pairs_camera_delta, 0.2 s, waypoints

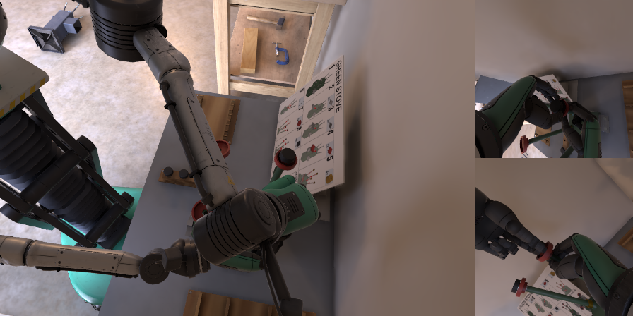R 68 113 555, 65 -68 34, 75 65 -12, 0, tips 17 49 121, 24 54 126, 6 45 120, -10 43 56, -22 42 51. L 71 108 499, -13 34 93, -89 36 -26, 25, tips 15 -26 124, 24 -65 125, 6 -68 125, -10 -40 65, -21 -39 59. Base. Camera 883, 2 -49 -87

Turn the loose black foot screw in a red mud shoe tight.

R: position x=-6 y=+11 z=-4 rotation rx=-0.1 ry=+0.4 rz=+0.7 thumb thumb_x=+4 thumb_y=+32 thumb_z=-21 index index_x=-6 index_y=-23 index_z=-12 middle middle_x=-1 middle_y=-9 middle_z=-6 ring ring_x=+0 ring_y=+0 ring_z=+0 little little_x=+0 little_y=+0 little_z=+0 | L: position x=-2 y=+0 z=-2 rotation rx=-2.2 ry=+5.4 rz=+14.7 grip=-17 thumb thumb_x=+5 thumb_y=-42 thumb_z=-20 index index_x=-3 index_y=+20 index_z=-8 middle middle_x=-1 middle_y=+22 middle_z=-10 ring ring_x=+0 ring_y=+0 ring_z=-3 little little_x=+1 little_y=+0 little_z=-3
